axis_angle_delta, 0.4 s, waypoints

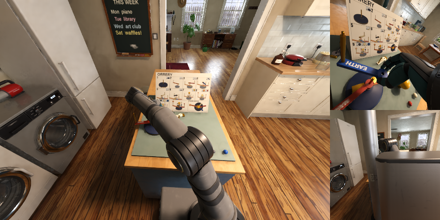R 516 253 1037, 25 15 -96, 52 -86 0, 24, tips 11 22 104, 20 58 105, 5 59 105. Base. Head 3 41. Camera 23 163 1475, 75 4 -66, 5 -100 0

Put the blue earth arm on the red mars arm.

position: 1.1 0.5 -3.6; rotation: -0.27 0.96 0.00 1.7; gripper: 0.9; thumb: 0.4 3.0 -1.3; index: -0.2 -1.6 -0.5; middle: -0.1 -1.8 -0.7
base: 0.0 0.0 0.0
head: -0.1 0.0
